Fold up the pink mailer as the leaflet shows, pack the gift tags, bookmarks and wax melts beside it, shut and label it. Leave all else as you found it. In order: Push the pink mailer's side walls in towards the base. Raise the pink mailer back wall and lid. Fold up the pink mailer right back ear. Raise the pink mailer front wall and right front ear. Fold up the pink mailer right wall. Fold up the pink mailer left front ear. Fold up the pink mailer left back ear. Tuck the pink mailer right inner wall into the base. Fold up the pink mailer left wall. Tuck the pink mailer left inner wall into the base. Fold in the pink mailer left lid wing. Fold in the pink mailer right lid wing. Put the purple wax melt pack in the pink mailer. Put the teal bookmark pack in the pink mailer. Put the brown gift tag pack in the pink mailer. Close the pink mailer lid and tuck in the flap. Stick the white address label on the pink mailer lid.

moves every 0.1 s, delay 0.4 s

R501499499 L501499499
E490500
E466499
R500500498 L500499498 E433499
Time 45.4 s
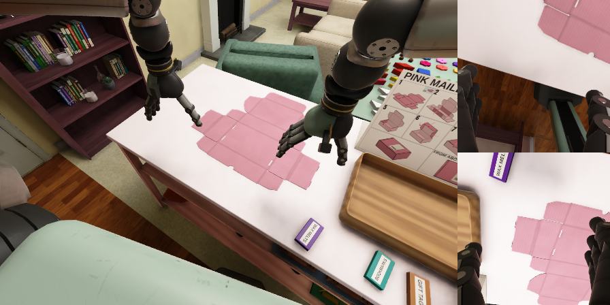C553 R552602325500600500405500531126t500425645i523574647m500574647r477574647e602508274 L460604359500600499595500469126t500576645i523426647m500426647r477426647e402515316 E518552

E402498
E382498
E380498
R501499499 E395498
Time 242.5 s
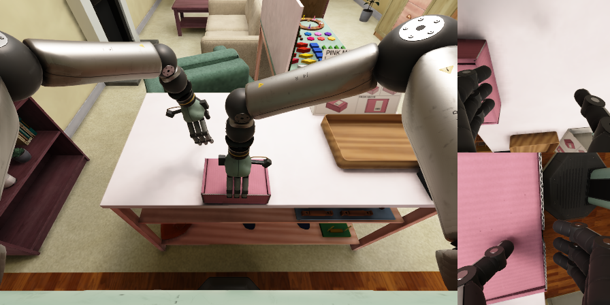C552 R507648329498599483497483402045t500468645i523530646m500530646r477530646e567538318 L479637382531595511502488599099t500559645i523443646m500442647r477444646e416540315 E500552

R532497505492534518500t500516496i500492499m500491498r500492499e571524461 L500500499500499500500t500493499i500512500m500512500r500512500
R535501506492534516500t500501500i500500501m500499500r500499500 L500500495500495500500t500491500i500512500m500512500r500512500
R538501507492534515500t500500501i500498500m500498500r500498500 L502500491499490501500t500490500i500512500m500512500r500512500
R542501507492535514500 L503501486498483502500t500490500i500512500m500512500r500511500
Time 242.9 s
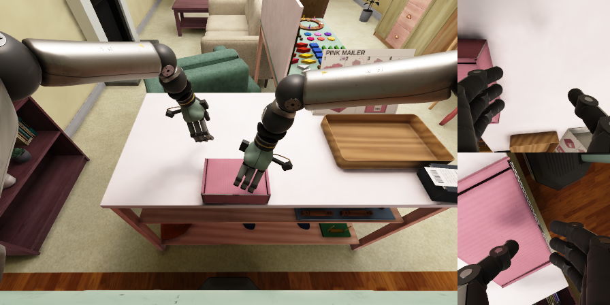C552 R514639329473595483470475408038t500472645i523527646m500527647r477527646e595539311 L479637382531595511502488599081t500553645i523455646m500454647r477455646e416540315 E500552

R546500507492535513500t500497501i500499500 L506501482497479503500t500490500i500505500m500510500r500505500
R551501507492536513500t500499500 L506500481497477503500t500489500i500505500m500504500r500505500
R553501507492535512500 L506500482497477503500t500488500m500504500e507499502
R557501506493535511500 L505501482497476504500t500488500e511498503
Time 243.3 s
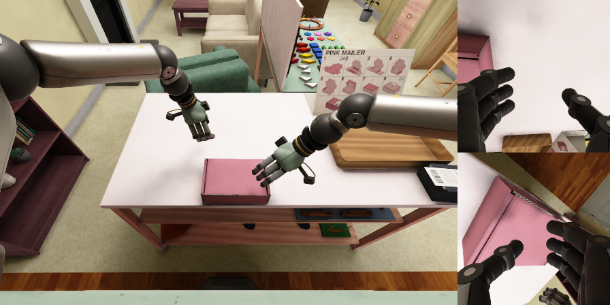C552 R530638333442581496435451442029t500477645i523524646m500523646r477523646e623550292 L479638380528595513491489599057t500543645i523470646m500468646r477471647e415540315 E500552

R558500504494534510500 L505501482497477504500t500494498i500504499m500505499r500504499
R560500502495533509500 L505501482497476503500t500499500i500501500m500500501r500501500
R560500500496532508500 L505501482497476503500t500499500m500500501
R561500498497530507500 L506501481497476503500t500496500i500501500m500501500r500501500
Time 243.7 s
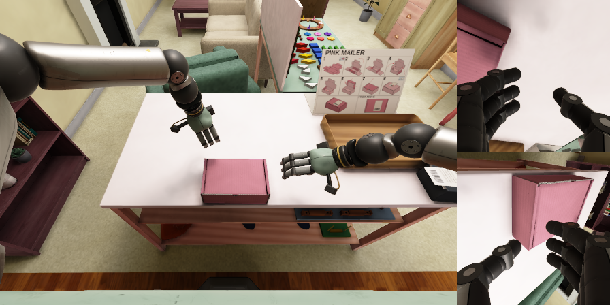C552 R549639337432571518427434482030t500476645i523523646m500523646r477523646e639557266 L481638373520597516462492592041t500533645i523476646m500475646r477476647e414540315 E500552

R560500497497528507500 L505502481496476503500t500484496i500507498m500508498r500507498
R560500495498527506500e499499461 L506501482496476503500t500499500i500499500m500500499r500499500e511504503
R559500493499526505500e497501463 L506501483497477503500t500501501e521495503
R558499491501525504500 L506501483497477503500t500505502m500496501e526492503
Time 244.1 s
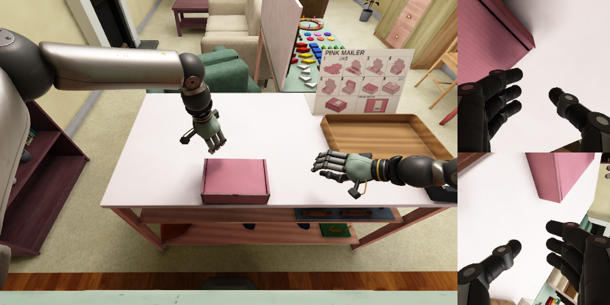C552 R579639339440564549441424527030t500476645i523523646m500523646r477523646e645558242 L484639365507598517430493571033t500528644i523478646m500477647r477478646e419540317 E500552

R558500489502524503500 L505500483497477503500e524492502
R558500488502523503500 L505501482497476503500e525491501
R557499487502522503500 L504501483497477503500e524490500
R557502485504521502500 L503501486497482502500e518494500
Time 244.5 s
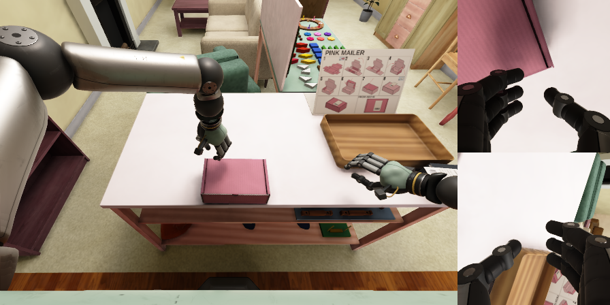C552 R606639338458560568464420548030t500476645i523523646m500523646r477523646e645557224 L487640358497599513410492542027t500523644i523479646m500479646r477479646e426541319 E500552

R557503484505520501500 L502500490498487502500
R556505483505520501500 L501500495499493501500
R555507483506519500500e496510490
R556511482508518500500 L499499499
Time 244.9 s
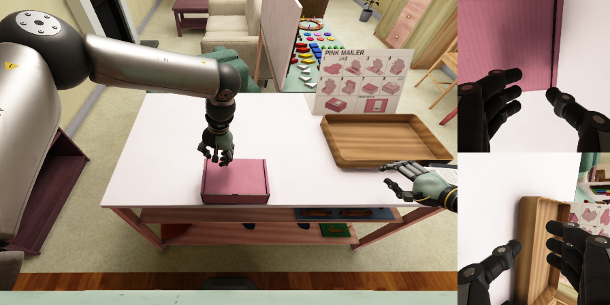C552 R633640333481556580486417555030t500476645i523523646m500523646r477523646e642557211 L489640350489599506401489509029t500524645i523477646m500477647r477477646e435537319 E500552

R553513481508517499500
R541512484507513499500 L499499499
R529509489505509499500
R514503494502505499500
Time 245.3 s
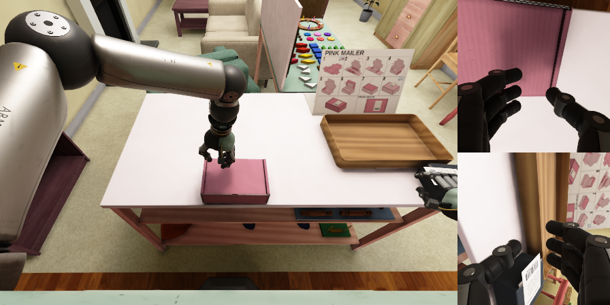C552 R658643326505549587503413549030t500476645i523523646m500523646r477523646e640559205 L490641349488599503401487501029t500524645i523477646m500477647r477477646e438537319 E500552

hold
R499499499
R499499499
hold
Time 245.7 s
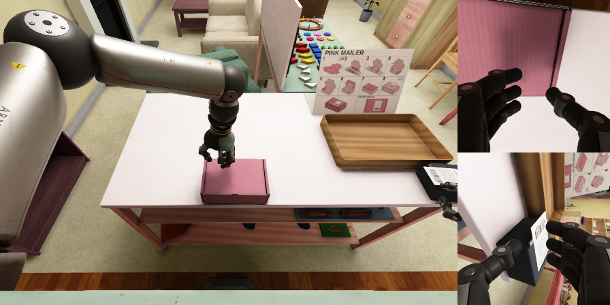C552 R675648321520541589510409540030t500476645i523523646m500523646r477523646e640564205 L489640349488599503401487501029t500524645i523477646m500477647r477477646e438536319 E500552

hold
hold
R498498500 L498499499
hold
hold
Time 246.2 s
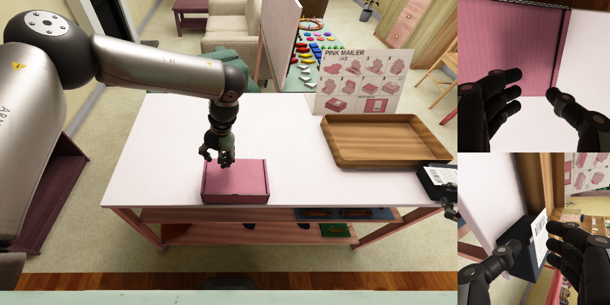C552 R676648321521541589510409540030t500476645i523523646m500523646r477523646e640564205 L489641349488599503401488501029t500524645i523477646m500477647r477477646e438537319 E500552

hold
R500502503
R501505507e506499518
R504506510e512487538
R501509511e513483549 L499500499
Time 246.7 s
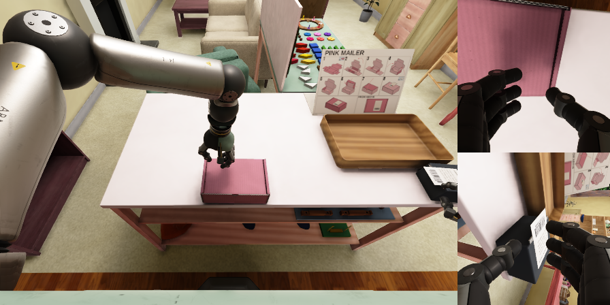C552 R676648321521541589510409540030t500476645i523523646m500523646r477523646e640564205 L489640349488599503401488501029t500524645i523477646m500477647r477477646e438536319 E500552

R498510513
R500508514501501500500
R502505514
R502502513
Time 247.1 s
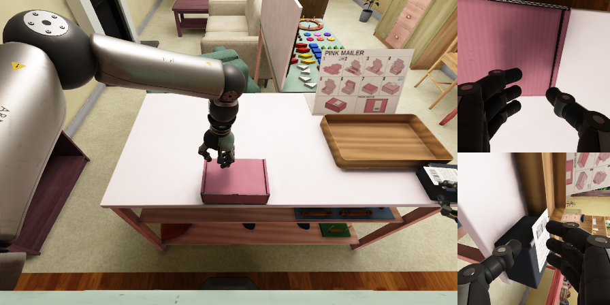C552 R677650324521541589510409540030t500476645i523523646m500523646r477523646e642562213 L489640349488599503401488501029t500524645i523477646m500477647r477477646e438536319 E500552

R504500513
R503500511
R502500509
R501499504
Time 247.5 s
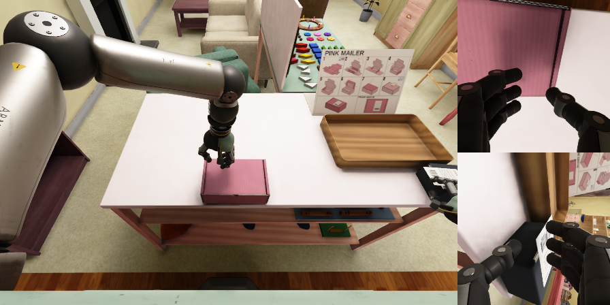C552 R677655330521541589510409539030t500476645i523523646m500523646r477523646e645560229 L489641349488599503401488501029t500524645i523477646m500477647r477477646e437537319 E500552

hold
R499498499
hold
Rt500501500
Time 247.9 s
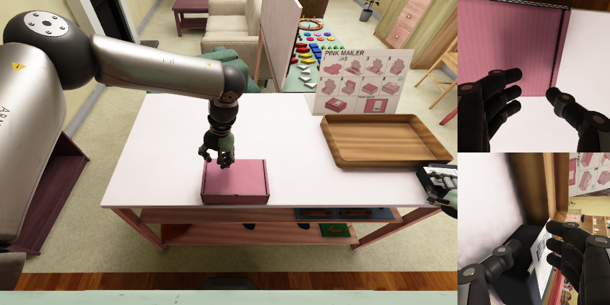C552 R679655335521541589510409539030t500476645i523523646m500523646r477523646e645561235 L489641349488599503401488501029t500524645i523477646m500477647r477477646e437537319 E500552

Rt500504500i500496500m500497500r500497500
Rt500505500i500495500m500496500r500496500
Rt500505500m500496500r500496500
Rt500505500i500495500m500496500r500496500
Rt500505500i500495500m500496500r500496500
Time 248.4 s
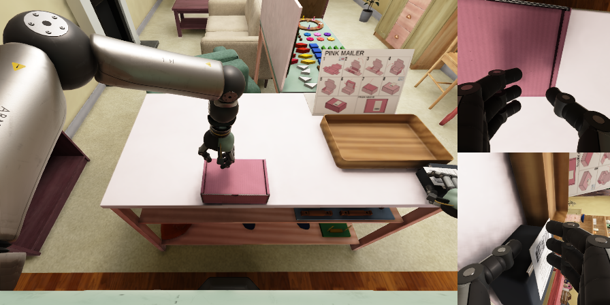C552 R679655336522541589510409539030t500476645i523523646m500523646r477523646e645561236 L489641349488599503401488501029t500524645i523477646m500477647r477477646e437537319 E500552

Rt500505500i500495500m500496500r500496500
Rt500505500i500495500m500496500r500496500
Rt500505500i500495500m500496500r500496500
Rt500505500i500495500m500496500r500496500
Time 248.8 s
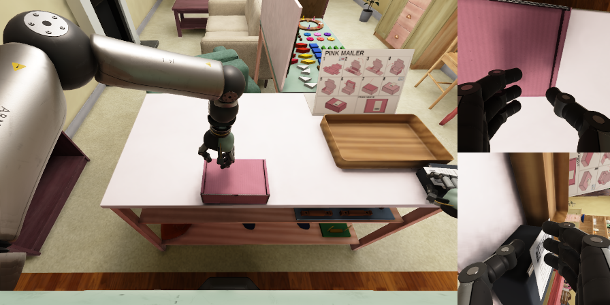C552 R679655336522541589510409539021t500480645i523518646m500519646r477519646e645561236 L489641349488599503401488501029t500524645i523477646m500477647r477477646e437537319 E500552

Rt500505500i500495500m500496500r500496500
Rt500505500i500495500m500496500r500496500
Rt500505500i500495500m500496500r500495500
Rt500503500i500498500m500501500r500499500
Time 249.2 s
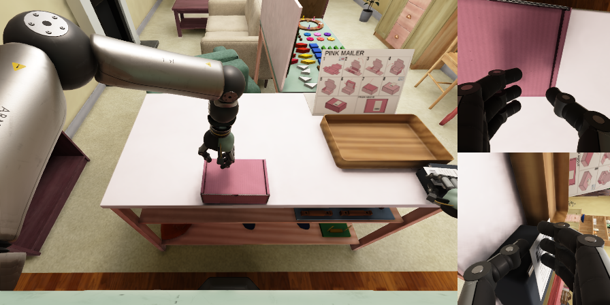C552 R679655336522541589510409539011t500486645i523513647m500515646r477514646e645561236 L489641349488599503401488501029t500524645i523477646m500477647r477477646e437537319 E500552

Rt500503498i500499499m500498499r500498499
R497499499t500508496i500497498m500496498r500495498
R494497498t500513493i500494497m500492497r500492497
R490495498t500512493r500492496
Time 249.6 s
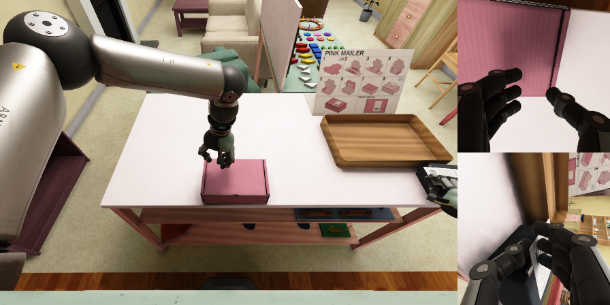C552 R679655336522541589510409539002t500491645i523507647m500511647r477511647e645561236 L489641349488599503401488501029t500524645i523477646m500477647r477477646e438537319 E500552

R486493497t500511494i500495498m500491497r500490496
R481489497t500509495m500490496e501494487
R478483496t500507497e501491483
R474478500499496500500t500507497m500492497r500497499e500488482
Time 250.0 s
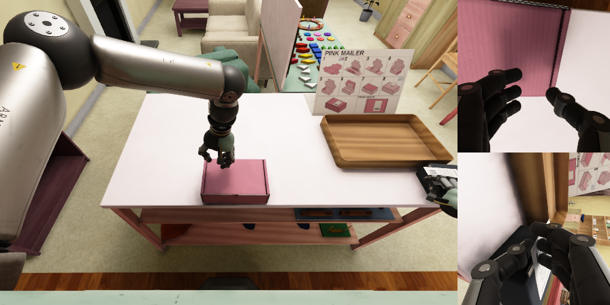C552 R678655335522541589510409539000t500495643i523504645m500511646r477511647e645561235 L489641349488599503401488501029t500524645i523477646m500477647r477477646e437537319 E500552

R468474506497492500500i500499500m500492497e499486482 Le502501500
R463472512495488501500m500491497e498487483
R457471516493484501500i500499500e498489485 Le504500500
R452473517493483500500i500499500m500489496
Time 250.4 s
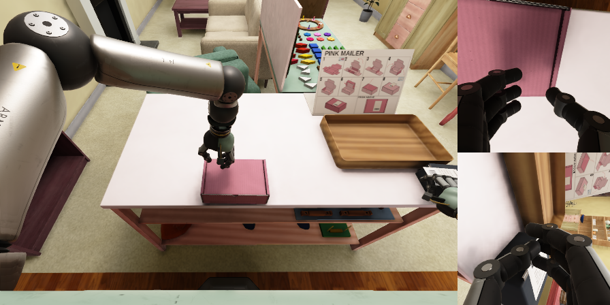C552 R671651334522541589510409540000t500500641i523500643m500510646r477502643e645559228 L489641349488599503401488501029t500524645i523477646m500477647r477477646e437537319 E500552

R449481514493483500500t500507497
R448488511494484500500t500503499i500501501m500491497r500501502
R446495508495484500500t500497501i500504502m500495498r500504502
R443498506496484500500t500495502i500505503m500496499r500505503
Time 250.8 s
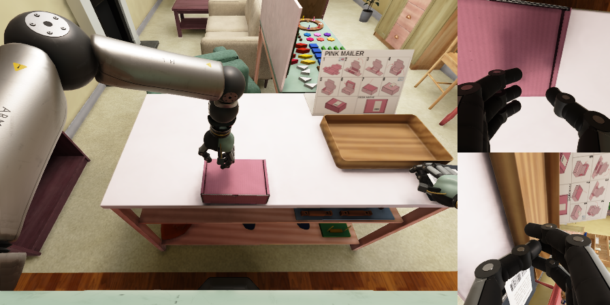C552 R658642338509546588505411546000t500500641i523499643m500512647r477502643e644553220 L489641349488599503401488501029t500524645i523477646m500477647r477477646e438537319 E500552

R443498504497484500500i500504502
R442498502497483500500m500496499r500502501
R443499501497483500500
R443499500498482500500
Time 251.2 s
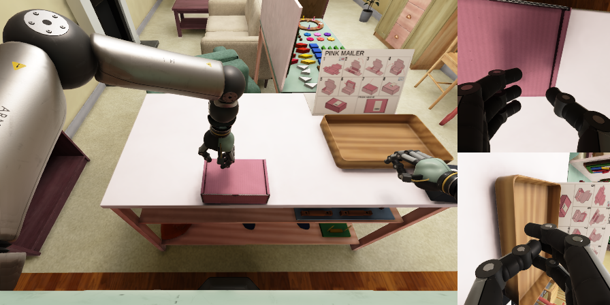C552 R632634344486555582490417554000t500500642i523499644m500512647r477503644e644551221 L489641349488599503401488501029t500524645i523477646m500477647r477477646e438536319 E500552

R443499498499482500500
R442498497499482500500m500497499
R443498496499482499500
R442498494500481499500t500500501m500496499
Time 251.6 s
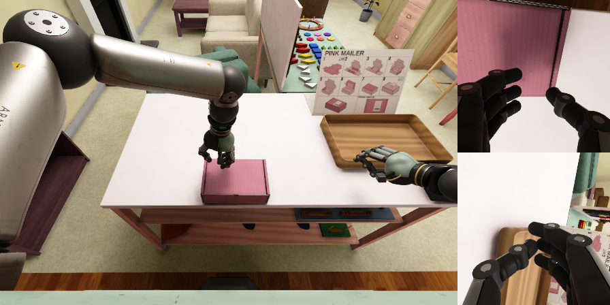C552 R607634346467559574476419554000t500496643i523503646m500511647r477506646e645553227 L489641349488599503401488501029t500524645i523477646m500477647r477477646e438536319 E500552

R443498492500481500500
R444499490501480500500
R444499489502480500500e495509534
R443499487502479500500t500501500m500496498
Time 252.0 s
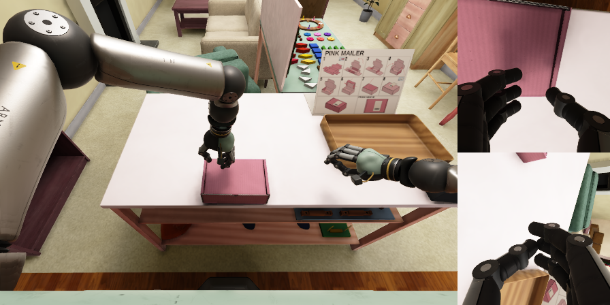C552 R582634344449561561462420547000t500496643i523503646m500510647r477506646e645556237 L489641349488599503401488501029t500524645i523477646m500477647r477477646e438536319 E500552

R444498487503479500500
R445500485504479500500
R446501484504479500500
R449505483504479500500
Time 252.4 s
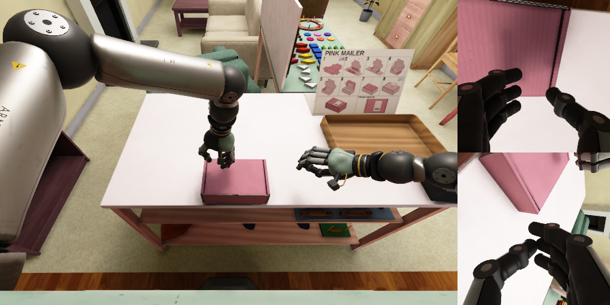C552 R557634340433560544449420532000t500496644i523503646m500510648r477506646e644560249 L489641349488599503401487501029t500524645i523477646m500477647r477477646e438536319 E500552

R454510484505481500500
R468514488504486500500e484511528
R483518492502493500500e489509517
R495520497e493508509
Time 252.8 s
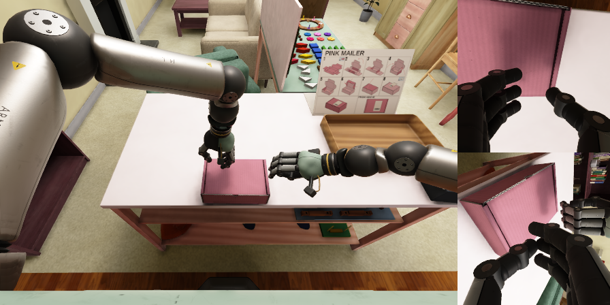C552 R533634334422558524442419510000t500496644i523503646m500510648r477506646e639565265 L489641348488599503401488501029t500524645i523477646m500477647r477477646e438536319 E500552

R499522498500500500500
R499518499
R499514499
R500507500
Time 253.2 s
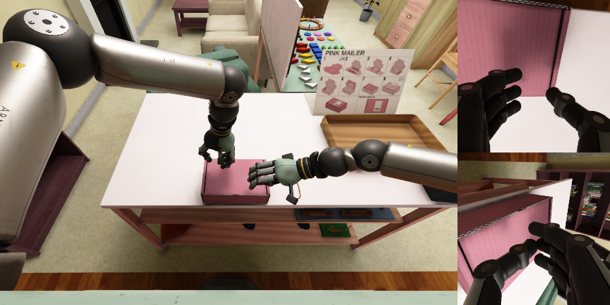C552 R519640328419558510442419493000t500496644i523503646m500510648r477506646e633570276 L490641348488599503401488501029t500524645i523477646m500477647r477477646e438536318 E500552

R499502499
hold
hold
R500493499
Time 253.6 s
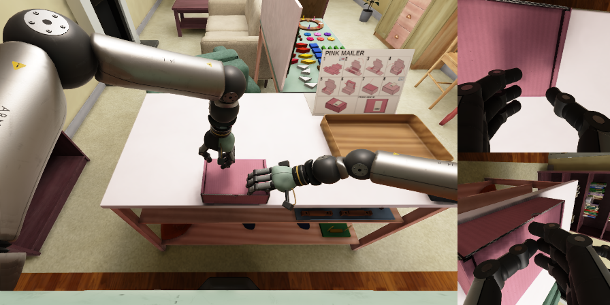C552 R519648328419557510442419493000t500496644i523503646m500510648r477506646e631573278 L490641348488599503401487501029t500524645i523477646m500477647r477477646e438536319 E500552

R503486500500502500500t500498500i500503500m500498498r500502500
R516479502498508501500t500489501i500511501m500505499r500509501
R532477504497515502500t500481501i500518501m500511499r500515501
R546481506496520503500t500481501i500517501m500512500r500515501
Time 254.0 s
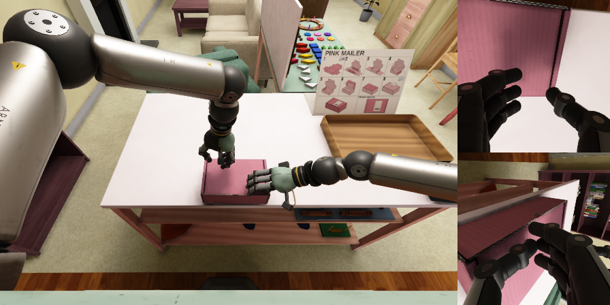C552 R519649328419558510442419493000t500496644i523503646m500510648r477506646e631573278 L490641348488599503401488501029t500524645i523477646m500477647r477477646e438536319 E500552

R553488507495523503500r500510500
R557494508495525502500i500506500m500505500
R557498507496524502500
R558500505496523502500
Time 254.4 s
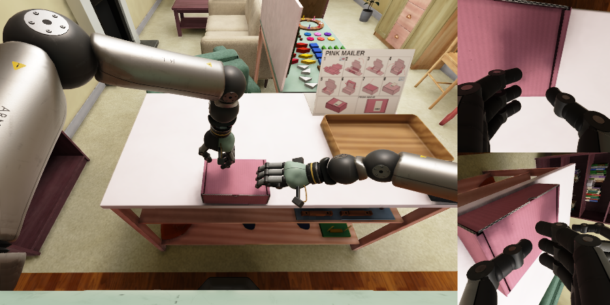C552 R529641330420556521443418505012t500486645i523514647m500516646r477516647e637569269 L490641348488599503401488501029t500524645i523477646m500477647r477477646e438536319 E500552

R557500503497522502500
R558499502498522501500
R558499500498522501500
R557500499499521501500e501488472
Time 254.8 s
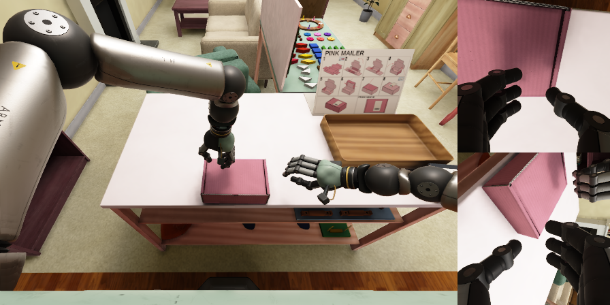C552 R551639334428556542452417528029t500476645i523523647m500522647r477523647e644563249 L489641349488599503401488501029t500524645i523477646m500477647r477477646e438536319 E500552

R558500498499520501500e500490473 L499499499
R558499496500519500500e499491474
R558499495501519500500
R558500493501519500500
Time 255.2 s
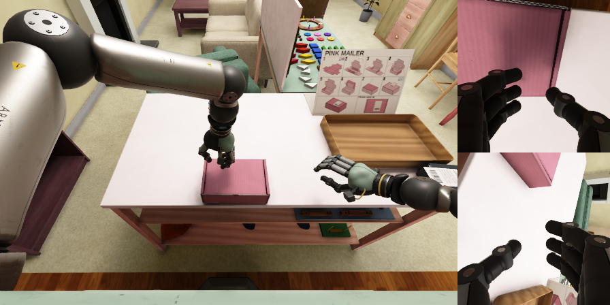C552 R577639336444556561466418545030t500475645i523523647m500523647r477523647e645556234 L489641349488599503401488501029t500524645i523477646m500477647r477477646e438536319 E500552

R556500491501518499500
R557499491503517499500
R556500491503517499500
R557500489503517499500e498499490
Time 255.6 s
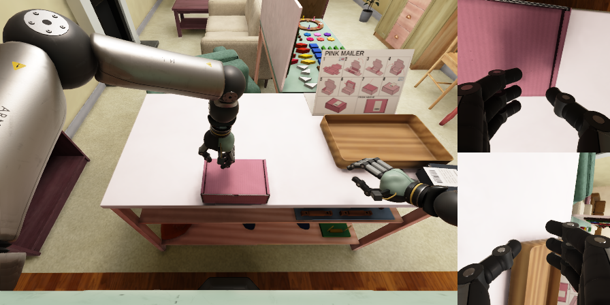C552 R606639335466556576484417554030t500475645i523523647m500523647r477523647e645551223 L489641349488599503401488501029t500524645i523477646m500477647r477477646e438536319 E500552

R557500488504516498500e498502490
R557502487505515498500
R556506486505515498500
R554510486506514497500
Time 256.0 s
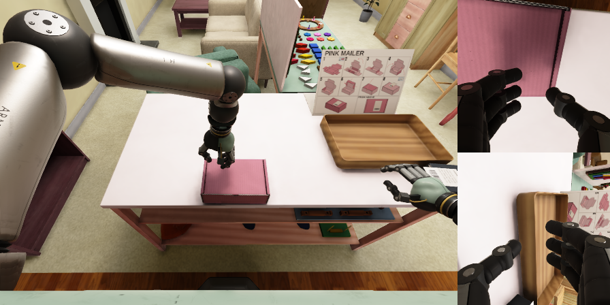C552 R632640332487554583497416554030t500475645i523523647m500523647r477523647e643548216 L489641349488599503401488501029t500524645i523477646m500477647r477477646e438536319 E500552

R552515486506513497500
R541514489505510498500
R528510492504507498500
R514505495
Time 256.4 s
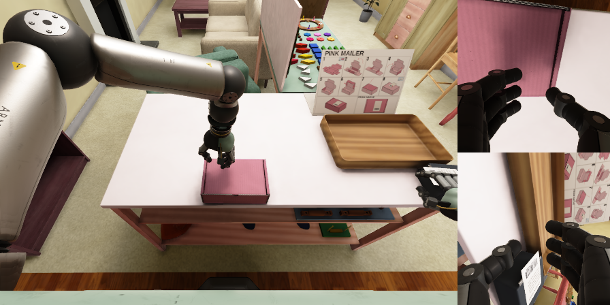C552 R658642326508547588507412547030t500475645i523523647m500523647r477523647e643549214 L489641349488599503401488501029t500524645i523477646m500477647r477477646e438536319 E500552

R503501498501502499500
hold
R498498499
R499499500
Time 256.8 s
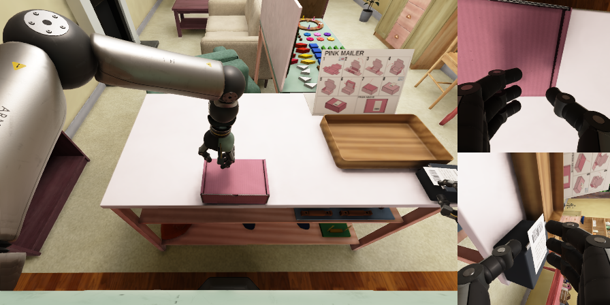C552 R673647323520541589510409540030t500475645i523523647m500523647r477523647e644553220 L489641349488599503401488501029t500524645i523477646m500477647r477477646e438536319 E500552

R501502503
R502506507
R503509512
R504511516
